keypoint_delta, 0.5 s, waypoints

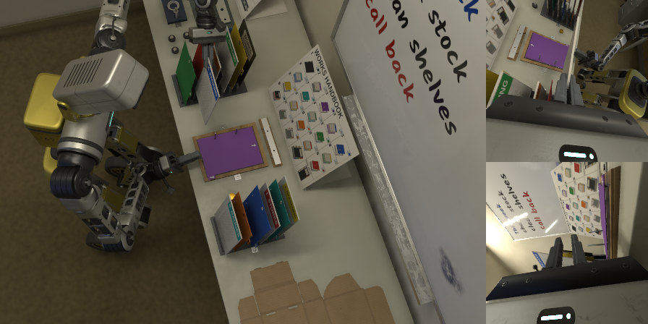R -46 1837 698, 91 -29 29, 25 96 14, 18. L -14 1627 942, 5 68 -73, -94 -22 -26, 4. Base. Camera 1916, 6 94 35, 100 -6 0

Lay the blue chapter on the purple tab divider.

R501495503445423481472417497 L546476409482489494470496494 B500500500
